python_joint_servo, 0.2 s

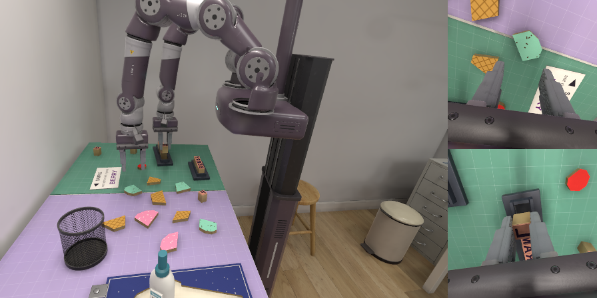R joints -18 27 60 85 1 8 90, 347 -94 978, -1 0 -100, 95 31 -1, 23. L joints -12 48 24 97 -1 11 -60, 418 116 986, 0 0 -100, 96 30 0, 49. Torso joints 927. Base. Camera 196 852 1392, -10 -91 -39, -99 6 11
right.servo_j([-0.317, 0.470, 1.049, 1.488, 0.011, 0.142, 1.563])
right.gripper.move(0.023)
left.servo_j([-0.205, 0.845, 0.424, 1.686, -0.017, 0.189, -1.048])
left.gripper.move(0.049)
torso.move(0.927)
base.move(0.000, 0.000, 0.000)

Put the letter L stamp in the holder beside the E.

right.servo_j([-0.318, 0.534, 1.060, 1.440, 0.039, 0.113, 1.536])
right.gripper.move(0.014)
left.servo_j([-0.205, 0.846, 0.424, 1.685, -0.015, 0.189, -1.050])
